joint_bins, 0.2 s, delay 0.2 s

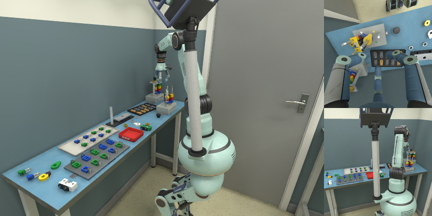R joints 40 13 87 3 74 -88, 357 -310 257, -5 -3 -100, 68 73 -6, 43, tips 0 -30 147, 25 14 146, -26 15 147. Torso joints 244. Base. Camera -296 981 597, 42 -83 -36, -89 -46 3

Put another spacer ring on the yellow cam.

128 129 127 128 128 128 77 128 128 128 128 128 128 128 128 128 128 128 149 128
